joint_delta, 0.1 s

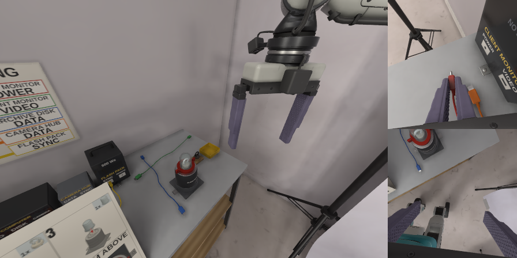R joints 144 43 -114 101 -50 98 -127, 386 -211 1210, 0 0 -100, 0 -100 0, 128. L joints 92 104 -118 81 -116 66 101, 184 786 851, -18 43 -89, 93 37 0, 12. Torso joints 398. Base. Camera 159 -14 1391, 85 -13 -51, -16 -99 0

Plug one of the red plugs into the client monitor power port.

L484551511454519400319488 B500500500
